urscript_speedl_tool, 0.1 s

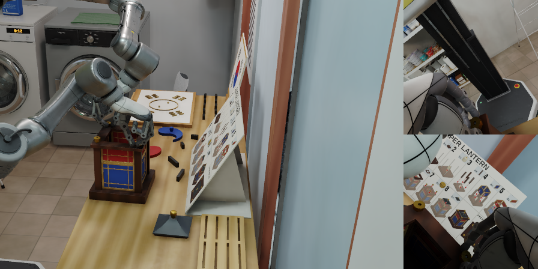R -157 647 1361, 0 100 0, 99 0 13, 6, tips 17 38 133, 28 68 136, 6 53 129, -12 47 60. L -260 647 1493, 0 100 0, 99 0 13, 10, tips 16 -36 134, 25 -68 136, 6 -57 133, -11 -47 60. Base. Camera 842, 2 41 91, 100 -4 0

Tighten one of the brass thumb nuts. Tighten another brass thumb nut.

speedl(in_tool([0.004, -0.004, -0.009, 0.00, 0.00, 0.00]), a=5) # right
rq_move(228) # right
set_thumb([-0.001, -0.014, 0.000]) # right
set_index([0.008, 0.021, 0.000]) # right
set_middle([0.010, 0.028, -0.002]) # right
set_ring([0.000, 0.000, 0.000]) # right
speedl(in_tool([0.003, -0.002, -0.009, 0.00, 0.00, 0.00]), a=5) # left
rq_move(220) # left
set_thumb([-0.001, 0.015, 0.002]) # left
set_index([-0.002, -0.027, -0.001]) # left
set_middle([-0.001, -0.038, 0.008]) # left
set_ring([0.000, 0.000, 0.000]) # left
set_base([0.000, 0.000, 0.00])
